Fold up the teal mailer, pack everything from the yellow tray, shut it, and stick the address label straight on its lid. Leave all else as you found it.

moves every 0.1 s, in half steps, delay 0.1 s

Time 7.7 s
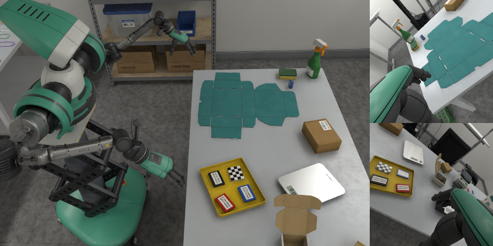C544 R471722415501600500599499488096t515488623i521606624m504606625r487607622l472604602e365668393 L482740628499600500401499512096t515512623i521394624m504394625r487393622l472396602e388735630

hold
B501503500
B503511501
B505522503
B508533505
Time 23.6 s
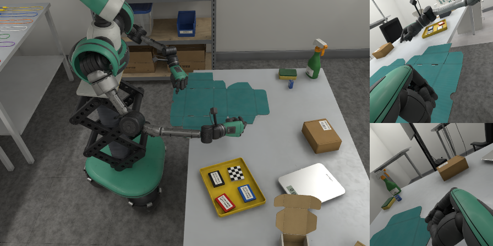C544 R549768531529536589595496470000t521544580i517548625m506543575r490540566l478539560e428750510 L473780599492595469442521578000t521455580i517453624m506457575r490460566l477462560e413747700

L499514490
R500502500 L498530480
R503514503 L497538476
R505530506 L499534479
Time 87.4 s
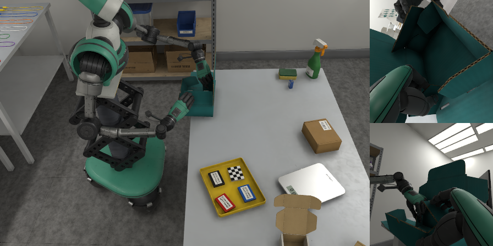C544 R482770568524539589560422518079t516503626i521595626m504598625r488597622l473591608e377760517 L514783613536593498502501600000t517456622i516445626m506455562r490457556l478458551e436744690

R514504503490494501500t499505500i500498500m500497500
R514504503490494501500t500506500i500498500
R513504502491496503500t499501500i500501500m499499500
Ri500501500
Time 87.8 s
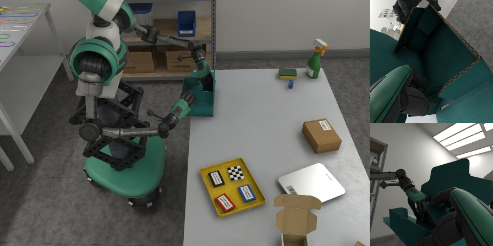C544 R484770569521544587559423524074t516506626i521593626m505596625r488596622l473594608e380760514 L514783613536593498502501600000t517456622i516445626m506455562r490457556l478458551e436744690

hold
R506504500r499500500
hold
R508504503491498505500
R513504505484496509500e514484462
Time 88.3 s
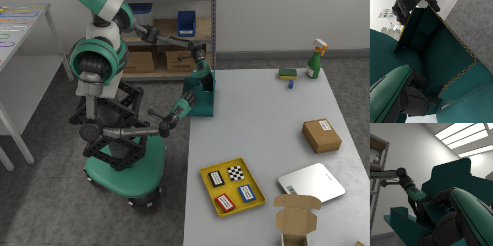C544 R484770569520545587559424526075t516505626i521594626m504597625r488596622l473594607e380760513 L514783613536593498502501600000t517456622i516445626m506455562r490457556l478458551e436744690

R514506506475498515500e520474443
R512508507468500522500e525464430
R511508509459502527500e535452418
R511508509454504530500
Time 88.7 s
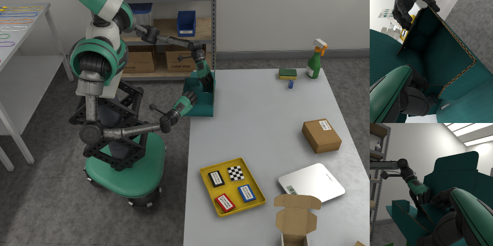C544 R485771570515560579565434537075t516505626i521594626m504596625r488598622l473594607e384755503 L514783613537593498502501600000t517456622i516445626m506455562r490457556l478458551e436744690

R510510510450508528500i500499500m500499500r499499500l500499500
R508510509450510525500
R508508503464506517500t500502500i500499500
R507508496481498509500t500504500i500498500m500498500r499498501
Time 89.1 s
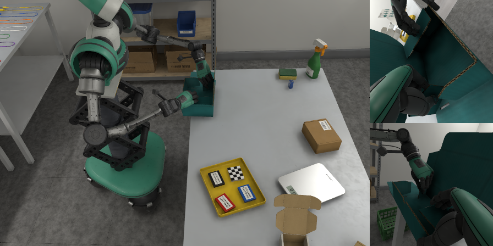C544 R485773571505584554577462552074t515505626i521593626m504595625r488598621l473592608e395743487 L514783613536593498502501600000t517456622i516445626m506455562r490457556l478458551e436744690

R504508493491492505500t500505500
R504508493494492505500t500506500i500497500m500497500l499501500
R504508493496492507500t500507499i500496500m500497500r499498500l499500500
R503506494494492508500t500508499i500495500m500496500
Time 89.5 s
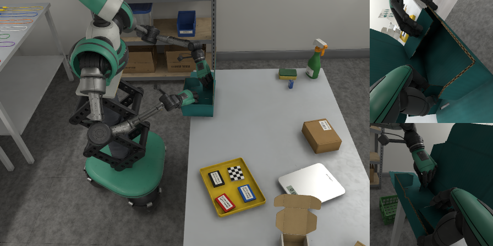C544 R485773570501589546576470557068t516509626i521591626m504593625r488599621l474592608e399741486 L514783613536593498502501600000t517456622i516445626m506455562r490457556l478458551e436744690

R503506494494492505500t500509499i500494500m500495500l499497501
R504506493494492505500t499511498i500492499m500492499r500497501l499493501
R503508492494490505500t499512498i500492499m500490499r500496501l499492501
R503506492493490504500t499511498i500493499m500490499l499494501
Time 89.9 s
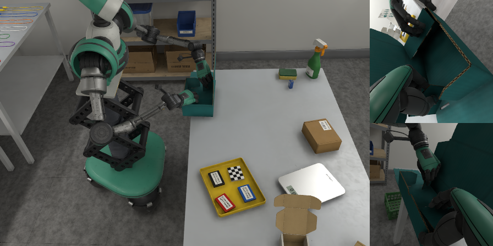C544 R485773569496591542573474563055t517517625i521584626m504591625r488599621l473592608e401741486 L514783613536593498502502600000t517456622i516445626m506455562r490457556l478458551e436744690

R504506493493492501500t499502499i500499500m500495500r500496500
R504506493493492501500t499494500i500502500m500496500r500491500l499495501
R506506492492492500500t498482501i500510501m500502501r500493500l499501501
R506506492492490500500t497489501i500503500m500496501r500489500l500496501
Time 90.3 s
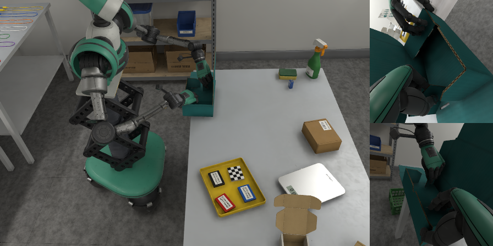C544 R485774568494593537569477569046t517522624i521579625m504586625r488594622l473589608e404740486 L514783613536593498502502600000t517456622i516445626m506455562r490457556l478458551e436744690

R506506492492490500500t498487500i500506500m500502500r499493500l499504499
R504504493492492500500t499489500i500508500m499508500r499499500l499505499
R504504496t500490500i500510500m499511500r499502500l499507498
Rm500507500
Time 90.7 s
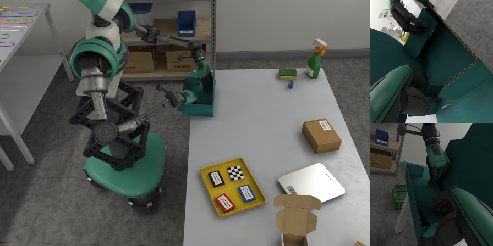C544 R485774567493595531564481575067t515505624i521588626m504588625r488592622l472592608e406739486 L514783613536593498502502600000t517456622i516445626m506455562r490457556l478458551e436744690

R506504497500500503500r499501500
Rm500499500r498500500
R506504500
R507504502500500500500t500502500i500498500m500497500r499499500l500499501
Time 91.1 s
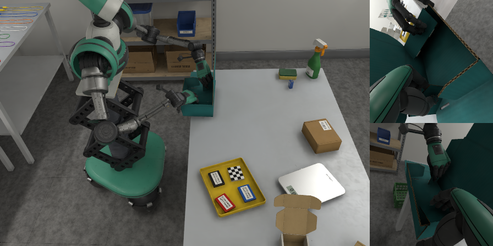C544 R485774566493595530563481575080t515499624i521594626m504595625r488595621l472595607e406739486 L514783613536593498502501600000t517456622i516445626m506455562r490457556l478458551e436744690

R511504500497492497500t500504500i500499500m500499500
R517504501496484493500t500508501i500497501m500499500r500498500l500497501
R518506502495480491500t500508501i500497501m500498500l500498501
R518506502493480490500t500506500i500496500r500498500l500498501
